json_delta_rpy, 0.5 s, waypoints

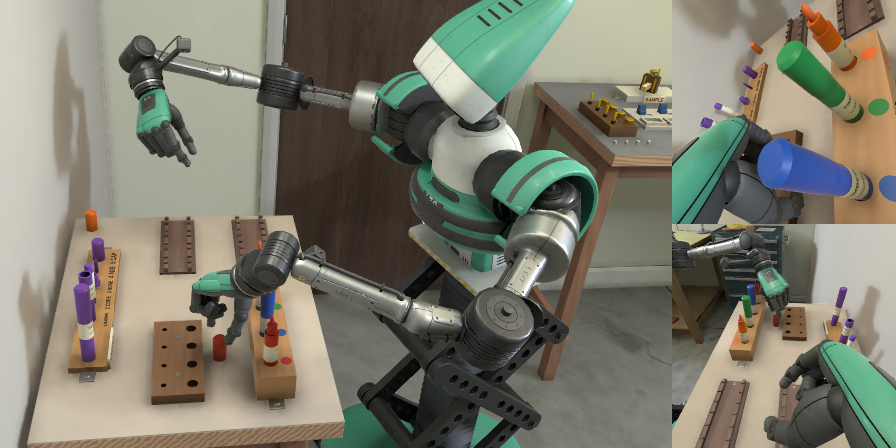R 530 -270 186, -48 31 -82, 53 85 0, 21, tips 15 22 124, 15 72 126, 7 43 74, -10 40 66, -22 39 60. L 602 96 54, 17 1 -98, -23 97 -3, 21, tips 15 -22 124, 15 -72 126, 7 -43 74, -10 -40 66, -21 -39 60. Base. Camera 956 1001 843, -45 -73 -51, -88 47 9

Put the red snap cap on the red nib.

{"right": {"thumb": {"thumb_x": 0.2, "thumb_y": 0.3, "thumb_z": 0.0}, "index": {"index_x": 0.4, "index_y": 0.5, "index_z": -0.8}, "middle": {"middle_x": 0.0, "middle_y": 0.1, "middle_z": 0.2}, "ring": {"ring_x": -0.1, "ring_y": 0.0, "ring_z": -0.8}, "little": {"little_x": 0.3, "little_y": 0.0, "little_z": 0.1}}, "left": {"position": {"x": 1.0, "y": 1.3, "z": -21.3}, "rotation": {"roll": 0.4, "pitch": -0.2, "yaw": 0.0}, "grip": 0.15, "thumb": {"thumb_x": 0.2, "thumb_y": -4.4, "thumb_z": -0.1}, "index": {"index_x": 0.2, "index_y": 4.8, "index_z": -0.6}, "middle": {"middle_x": 0.0, "middle_y": -0.3, "middle_z": 0.0}, "ring": {"ring_x": 0.0, "ring_y": -0.2, "ring_z": -0.5}, "little": {"little_x": 1.0, "little_y": 0.0, "little_z": 0.0}}, "base": {"forward": -0.1, "left": -0.1, "turn_left": 0.0}}
